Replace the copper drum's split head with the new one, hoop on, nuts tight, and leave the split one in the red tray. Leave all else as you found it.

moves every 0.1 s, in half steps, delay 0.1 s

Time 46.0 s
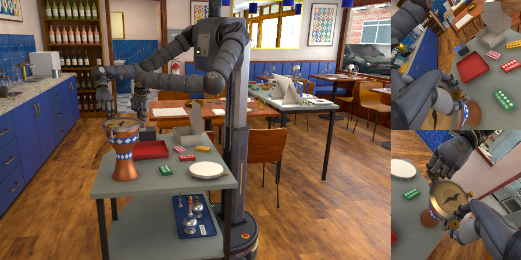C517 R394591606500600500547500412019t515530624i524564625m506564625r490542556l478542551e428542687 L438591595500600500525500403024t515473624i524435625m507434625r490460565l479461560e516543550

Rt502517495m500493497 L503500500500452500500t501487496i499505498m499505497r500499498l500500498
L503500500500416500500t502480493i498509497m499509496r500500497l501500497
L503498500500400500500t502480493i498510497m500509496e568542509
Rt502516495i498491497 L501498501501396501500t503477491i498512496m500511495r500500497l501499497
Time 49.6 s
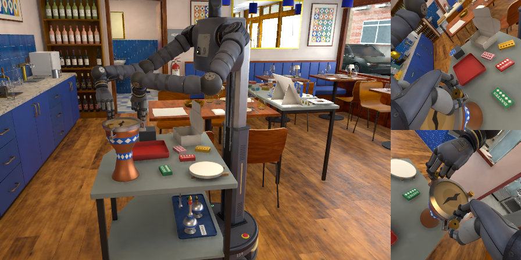C517 R394591606500600500547500412019t516529624i524564625m507564625r490542556l478542551e428542687 L438591595500600500526500403018t515469623i524436625m506436624r491460562l479460556e516544551

L503500500500412500500t502482495i498509498m499510497r500500497l500500498
L503500500500402500500t501488497i499506499m499507498l500500498e562528500
L501500501500398500500t501491498i499505498m500505498r500499497l500499498
L501500501500398500500t501494499i499503499m500504499l500499498
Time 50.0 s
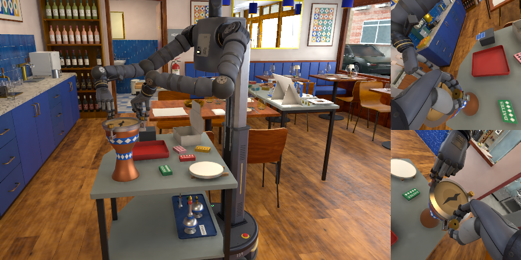C517 R394591606500600500547500412019t516529624i524564625m507564625r490542556l478542551e428542687 L438591595501600500584500446020t515470624i524435625m506436625r491460559l479460553e530549550

L501500501499394501500t501496499i499502499m500503499r499499498
L500500503499388501500r499499499
L499500501500386500500i499504499r499498499
L499500501500386500500t501492498i499505499m500505498
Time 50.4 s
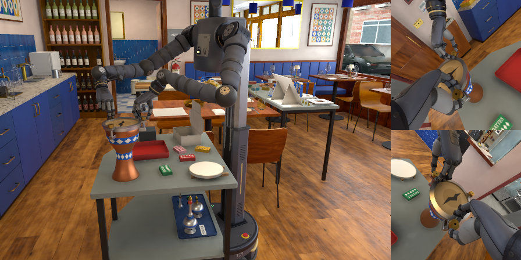C517 R394591606500600500547500412019t516529624i524564625m507564625r490542556l478542551e428542687 L438591596500600501597500523021t515471624i523435625m506436625r490458557l479459552e530561562

L499500501499386499500t501488497i499506499m500506498
L501500501499390499500t501491498i500504499m500504498
L501500501499408499500t500497500i500501500m500501500
L500500503499438499500t500501500i500498500m500498500r500501500
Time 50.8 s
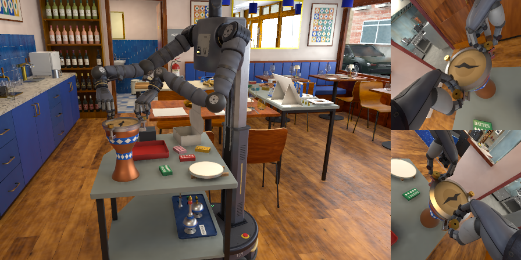C517 R394591606500600500547500412019t516529624i524564625m507564625r490542556l478542551e428542687 L438591596499600501559500581021t515471624i524435625m506436625r490458557l478459552e523569578

L501502501497492497500t500503500i500497500m500497500
L501502499499544499500t501504500i500496500m500497500
L501500499499582499500e548482422
L501500499499604499500i500499500m500497500r500500502l500500502
